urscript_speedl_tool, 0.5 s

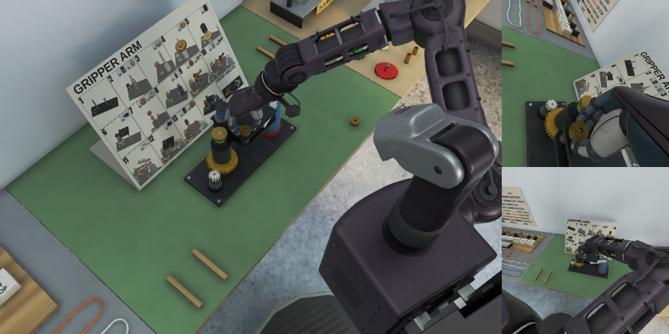R -14 846 628, 0 100 0, -100 0 -8, 18, tips 11 23 104, 20 55 105, 6 53 105, -8 34 53, -17 33 48. Base. Camera 1022, 0 85 53, 100 0 0

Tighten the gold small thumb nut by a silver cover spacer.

speedl(in_tool([0.001, -0.001, 0.000, 0.00, 0.00, 1.46]), a=5)
rq_move(246)
set_thumb([0.000, 0.000, 0.000])
set_index([0.000, 0.000, 0.000])
set_middle([0.000, 0.000, 0.000])
set_ring([-0.002, 0.000, -0.005])
set_little([-0.001, 0.000, -0.004])
set_base([0.000, 0.000, 0.000])
